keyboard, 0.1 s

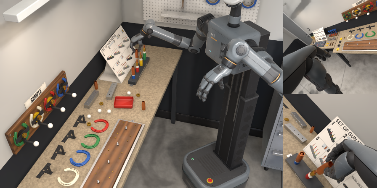R -76 1237 2066, 0 100 -1, -100 0 2, 14, tips 16 30 123, 25 61 124, 6 60 125, -14 42 57. L 279 887 1118, 0 100 0, 90 0 44, 96, tips 17 13 122, 29 -106 123, 6 -107 125, -18 -107 121. Base. Camera 2318, -2 63 78, 100 3 0

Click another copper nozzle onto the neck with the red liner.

R> f1 x13
